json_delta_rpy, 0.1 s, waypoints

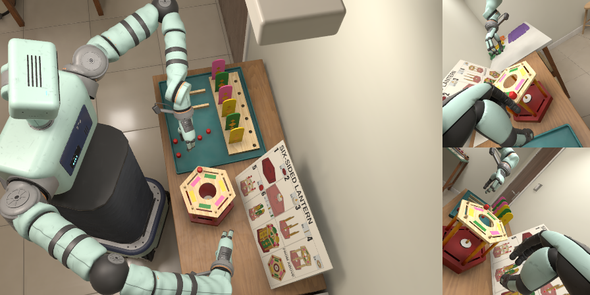R 584 -161 200, -3 32 -95, 7 94 32, 25, tips 13 21 104, 18 58 105, 3 59 105. L 379 136 194, -10 -10 -99, -68 73 0, 18, tips 13 -18 104, 13 -61 105, 5 -36 62. Base. Camera 602 -368 1439, -7 38 -92, 97 23 2

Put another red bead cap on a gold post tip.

{"right": {"position": {"x": 0.8, "y": -1.3, "z": -0.7}, "thumb": {"thumb_x": 0.3, "thumb_y": -0.1, "thumb_z": -0.2}, "index": {"index_x": 0.0, "index_y": 0.1, "index_z": 0.0}, "middle": {"middle_x": 0.0, "middle_y": 0.1, "middle_z": 0.0}}, "left": {"position": {"x": -20.0, "y": 14.9, "z": -27.2}, "rotation": {"roll": -2.8, "pitch": 2.9, "yaw": -8.1}, "thumb": {"thumb_x": 0.1, "thumb_y": 0.1, "thumb_z": 0.0}, "index": {"index_x": -0.1, "index_y": -0.2, "index_z": 0.0}, "middle": {"middle_x": 0.0, "middle_y": 0.1, "middle_z": 0.1}}, "base": {"forward": 0.0, "left": 0.8, "turn_left": 0.0}}
